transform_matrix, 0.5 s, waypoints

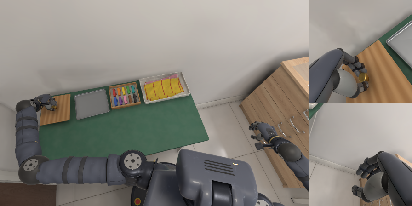R 442 -300 112, 17 4 -99, 95 25 17, 25, tips 15 27 125, 21 67 125, 4 67 125, -12 67 121, -28 69 109. L 255 809 67, 0 0 -100, -85 -52 0, 15, tips 15 -30 124, 24 -61 126, 6 -61 125, -10 -41 57, -22 -41 52. Base. Camera 20 145 924, 46 11 -88, 30 -95 3
right matrix: -0.252 0.953 0.167 0.442 0.968 0.249 0.040 -0.300 -0.004 0.171 -0.985 0.112; gripper: 0.025; thumb: 0.015 0.027 0.125; index: 0.021 0.067 0.125; middle: 0.004 0.067 0.125; ring: -0.012 0.067 0.121; little: -0.028 0.069 0.109
left matrix: 0.522 -0.853 -0.002 0.255 -0.853 -0.522 0.003 0.809 -0.004 0.000 -1.000 0.067; gripper: 0.015; thumb: 0.015 -0.030 0.124; index: 0.024 -0.061 0.126; middle: 0.006 -0.061 0.125; ring: -0.010 -0.041 0.057; little: -0.022 -0.041 0.052
base: 0.000 0.000 0.000

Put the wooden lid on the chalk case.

right matrix: -0.253 0.953 0.166 0.442 0.968 0.249 0.040 -0.300 -0.003 0.171 -0.985 0.111; thumb: 0.015 0.026 0.124
left matrix: 0.357 -0.934 -0.003 0.283 -0.934 -0.357 0.002 0.747 -0.003 0.002 -1.000 0.090; gripper: 0.000; thumb: 0.018 -0.056 0.115; index: 0.021 -0.045 0.121; middle: 0.005 -0.050 0.120; ring: -0.010 -0.043 0.055; little: -0.021 -0.041 0.051
